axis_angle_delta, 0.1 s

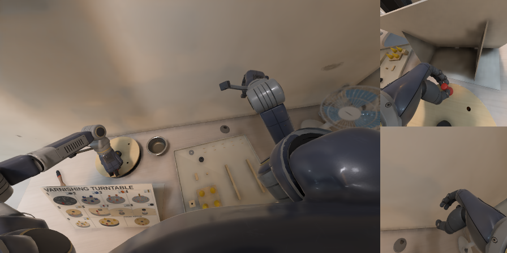R 432 -366 422, 35 -24 -91, 74 -52 42, 36, tips 15 21 124, 23 72 125, 7 72 125, -10 40 66, -22 39 59. L 379 316 105, 2 28 -96, 90 41 13, 12, tips 15 -32 124, 24 -58 125, 6 -60 125, -10 -43 56, -22 -42 51. Base. Head -17 57. Camera 100 -21 787, 52 -16 -84, -30 -95 0

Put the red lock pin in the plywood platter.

right position: 0.0 0.0 0.0; thumb: 0.0 -0.1 0.0; middle: 0.1 0.0 0.0; ring: 0.0 0.0 -0.1; little: 0.0 0.0 0.0
left position: 0.4 0.2 -0.3; rotation: -0.41 0.91 0.01 5.5; gripper: 0.0; thumb: 0.1 -1.1 -0.3; index: -0.2 0.7 -0.3; middle: 0.0 0.6 -0.3; ring: 0.0 0.0 0.0; little: 0.1 0.0 0.0
